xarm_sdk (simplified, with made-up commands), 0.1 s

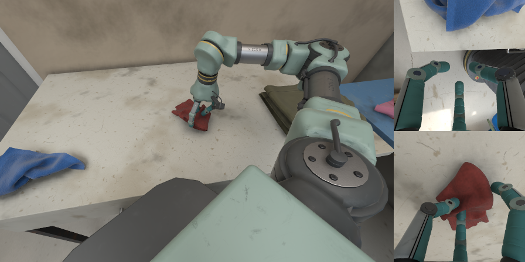R 411 -369 821, 10 4 -99, 68 73 10, 45, tips 0 -9 146, 58 34 147, -12 11 148. L 491 296 898, 0 -25 -97, -1 -97 25, 39, tips 0 28 146, 24 -14 147, -24 -14 146. Base. Head -42 50. Camera 82 -52 1261, 48 -43 -77, -67 -74 0
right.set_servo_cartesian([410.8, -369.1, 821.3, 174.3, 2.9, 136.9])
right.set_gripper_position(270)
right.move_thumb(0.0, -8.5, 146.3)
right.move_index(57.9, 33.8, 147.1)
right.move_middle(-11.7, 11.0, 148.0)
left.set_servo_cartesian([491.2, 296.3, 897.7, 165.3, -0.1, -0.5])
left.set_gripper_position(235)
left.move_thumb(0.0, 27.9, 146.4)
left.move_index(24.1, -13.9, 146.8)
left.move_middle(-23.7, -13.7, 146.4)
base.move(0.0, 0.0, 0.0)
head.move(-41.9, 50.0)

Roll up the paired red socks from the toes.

right.set_servo_cartesian([412.7, -367.7, 833.0, 182.8, -1.7, 136.5])
right.set_gripper_position(182)
right.move_thumb(0.0, -1.2, 143.2)
right.move_index(58.2, 34.0, 147.0)
right.move_middle(-0.7, 0.4, 141.6)
left.set_servo_cartesian([491.2, 296.2, 897.7, 165.2, -0.1, -0.6])
left.set_gripper_position(236)
left.move_thumb(0.0, 27.5, 146.6)
left.move_index(24.5, -14.5, 146.6)
left.move_middle(-23.8, -13.6, 146.3)
base.move(0.0, 0.1, 0.0)
